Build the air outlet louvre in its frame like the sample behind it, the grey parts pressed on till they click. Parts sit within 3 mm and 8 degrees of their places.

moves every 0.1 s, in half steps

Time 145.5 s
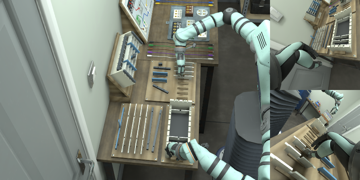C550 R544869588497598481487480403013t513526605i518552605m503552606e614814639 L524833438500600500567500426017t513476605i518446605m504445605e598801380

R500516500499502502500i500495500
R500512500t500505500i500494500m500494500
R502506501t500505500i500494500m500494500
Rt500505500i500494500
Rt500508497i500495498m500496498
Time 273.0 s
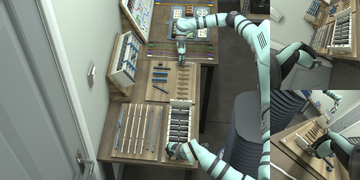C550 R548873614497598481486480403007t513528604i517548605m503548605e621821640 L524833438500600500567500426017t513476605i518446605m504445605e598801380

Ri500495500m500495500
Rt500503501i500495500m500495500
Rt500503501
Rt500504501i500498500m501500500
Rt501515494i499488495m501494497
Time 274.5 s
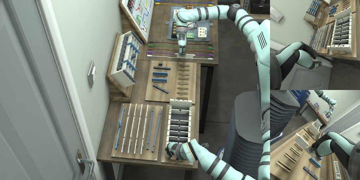C550 R546848602497598481486481403000t513533604i518542605m504542605e620810641 L524833438500600500567500426017t513476605i518446605m504445605e598801380

R486496396498500504500e468514488
R488498397498500504500
R489498395
R489498395500500504500
R487498394
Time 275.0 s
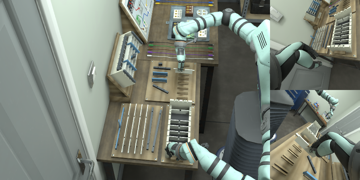C550 R542848573494598482487481403000t513533604i518542605m504542605e609815637 L524833438500600500567500426017t513476605i518446605m504445605e598801380

R487498394
R488498397498500504500
R488500397
R489498395
R487498394500500504500
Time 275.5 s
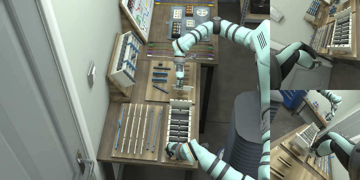C550 R538848544493598481487481403000t513533604i518542605m504542605e593819625 L524833438500600500567500426017t513476605i518446605m504445605e598801380

R486502396
R488510401
R489538420
R494564443498500504500
R500568470
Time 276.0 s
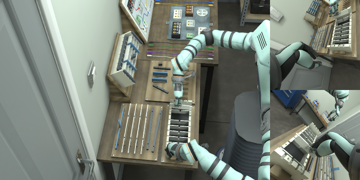C550 R534856520491598482488481403000t513533604i518542605m504542605e581826610 L524833437500600500567500426017t513476605i518446605m504445605e598801380

R502554492
R502530501
hold
hold
hold
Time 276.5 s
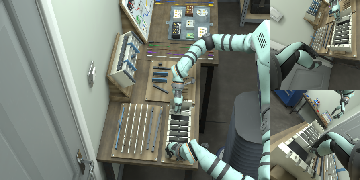C550 R534864519490598481488480403000t513533604i518542605m504542605e582831608 L524833438500600500567500426017t513476605i518446605m504445605e599801380

hold
hold
hold
hold
hold
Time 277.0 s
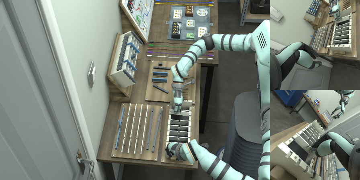C550 R533864519490598481488480403000t513533604i518542605m504542605e582831608 L524833438500600500567500426017t513476605i518446605m504445605e599801380

hold
hold
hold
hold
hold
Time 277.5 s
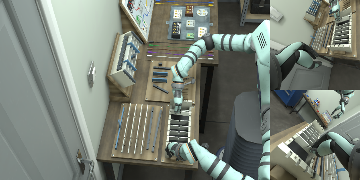C550 R533864519490598481488480403000t513533604i518542605m504542605e582831608 L524833438500600500567500426017t513476605i518446605m504445605e599801380

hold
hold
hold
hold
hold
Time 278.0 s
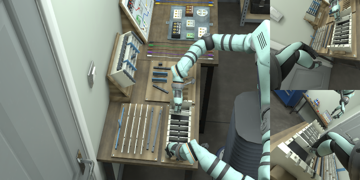C550 R533864519490598481488480403000t513533604i518542605m504542605e582831608 L524833438500600500567500426017t513476605i518446605m504445605e599801380

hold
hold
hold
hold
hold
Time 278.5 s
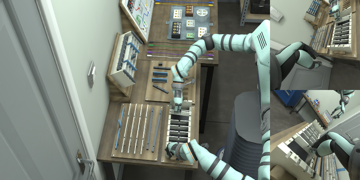C550 R533864519490598481488480403000t513533604i518542605m504542605e582831608 L524833438500600500567500426017t513476605i518446605m504445605e599801380

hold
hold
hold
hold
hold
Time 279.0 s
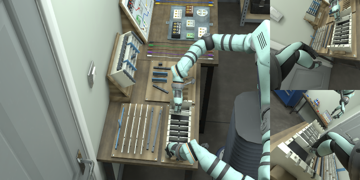C550 R533864519490598481488480403000t513533604i518542605m504542605e582831608 L524833438500600500567500426017t513476605i518446605m504445605e599801380

Rt507538473
hold
hold
hold
hold
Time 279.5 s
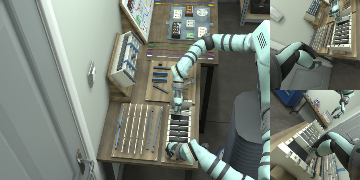C550 R533864519490598481488480403000t514533604i518542605m504542605e582831608 L524833438500600500567500426017t513476605i518446605m504445605e599801380

hold
hold
hold
hold
hold
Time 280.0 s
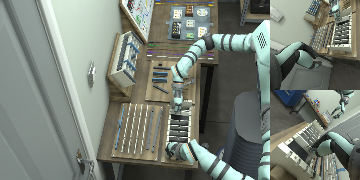C550 R533864519490598481488480403000t514533604i518542605m504542605e582831608 L524833438500600500567500426017t513476605i518446605m504445605e599801380

hold
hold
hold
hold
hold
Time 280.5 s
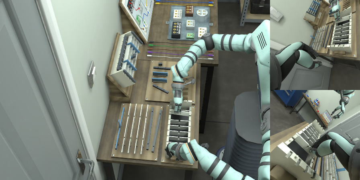C550 R533864519490598481488480403000t514533604i518542605m504542605e582831608 L524833438500600500567500426017t513476605i518446605m504445605e599801380

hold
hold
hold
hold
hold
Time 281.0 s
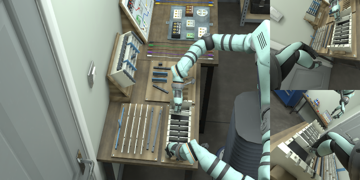C550 R533864519490598481488480403000t514533604i518542605m504542605e582831608 L524833438500600500567500426017t513476605i518446605m504445605e599801380

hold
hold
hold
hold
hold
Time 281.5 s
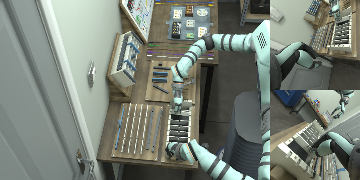C550 R533864519490598481488480403000t514533604i518542605m504542605e582831608 L524833438500600500567500426017t513476605i518446605m504445605e599801380

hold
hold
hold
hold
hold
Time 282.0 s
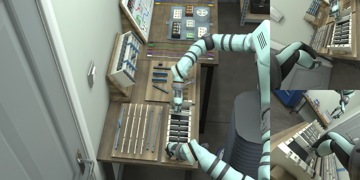C550 R533864519490598481488480403000t514533604i518542605m504542605e582831608 L524833438500600500567500426017t513476605i518446605m504445605e599801380

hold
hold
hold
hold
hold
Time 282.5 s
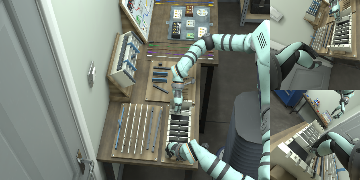C550 R533864519490598481488480403000t514533604i518542605m504542605e582831608 L524833438500600500567500426017t513476605i518446605m504445605e599801380

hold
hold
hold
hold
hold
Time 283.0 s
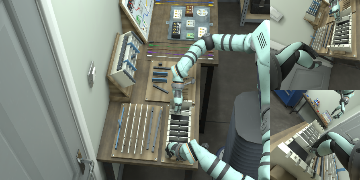C550 R533864519490598481488480403000t514533604i518542605m504542605e582831608 L524833438500600500567500426017t513476605i518446605m504445605e599801380

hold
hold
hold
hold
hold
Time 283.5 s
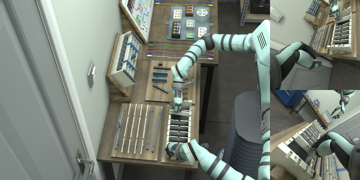C550 R533864519490598481488480403000t514533604i518542605m504542605e582831608 L524833438500600500567500426017t513476605i518446605m504445605e599801380

R501500498507496499500
R499502497512494499500
R501504498
R504506500
R506504501
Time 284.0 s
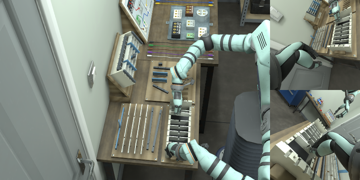C550 R533865519491599486491485402000t514533604i518542605m504542605e580830607 L524833437500600500567500426017t513476605i518446605m504445605e599801380

R506502501500500500500
R504506502500500496500
R499510502498500490500
R499516502498500490500
R499520502499500493500
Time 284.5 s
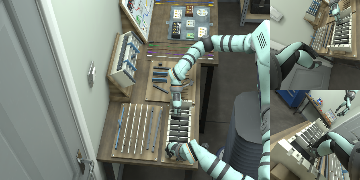C550 R533869519497599485490485402000t514533604i518542605m504542605e580831605 L524833437500600500567500426017t513476605i518446605m504445605e599801380

R502518501
R504512502
R504504502
R502500501
hold
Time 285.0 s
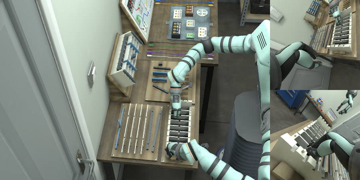C550 R533872519498599485490485402000t514533604i518542605m504542605e580833605 L524833438500600500567500426017t513476605i518446605m504445605e599801380

hold
hold
hold
hold
hold
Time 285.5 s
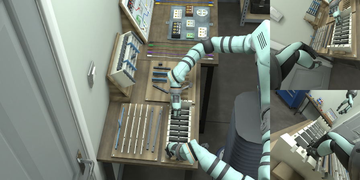C550 R533872519498599485490485402000t514533604i518542605m504542605e580833604 L524833438500600500567500426017t513476605i518446605m504445605e599801380

hold
hold
hold
hold
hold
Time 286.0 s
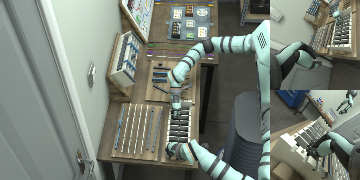C550 R533872519498599485490485402000t514533604i518542605m504542605e580833604 L524833438500600500567500426017t513476605i518446605m504445605e599801380

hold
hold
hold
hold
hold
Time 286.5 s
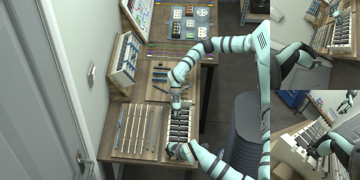C550 R533872519498599485490485402000t514533604i518542605m504542605e580833604 L524833438500600500567500426017t513476605i518446605m504445605e599801380

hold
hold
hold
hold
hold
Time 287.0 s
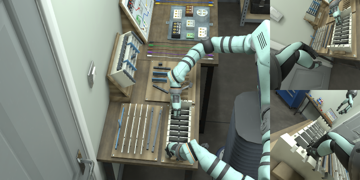C550 R533872519498599485490485402000t514533604i518542605m504542605e580833604 L524833438500600500567500426017t513476605i518446605m504445605e599801380

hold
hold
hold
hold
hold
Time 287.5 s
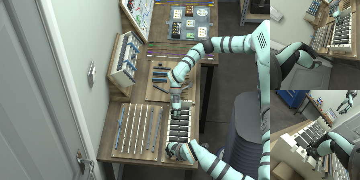C550 R533872519498599485490485402000t514533604i518542605m504542605e580833604 L524833438500600500567500426017t513476605i518446605m504445605e599801380

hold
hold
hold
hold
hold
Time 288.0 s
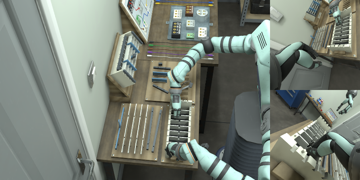C550 R533872519498599485490485402000t514533604i518542605m504542605e580833604 L524833438500600500567500426017t513476605i518446605m504445605e599801380

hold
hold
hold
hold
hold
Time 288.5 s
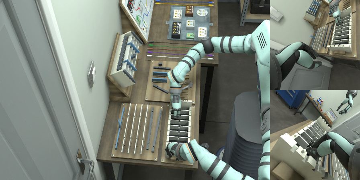C550 R533872519498599485490485402000t514533604i518542605m504542605e580833604 L524833438500600500567500426017t513476605i518446605m504445605e599801380

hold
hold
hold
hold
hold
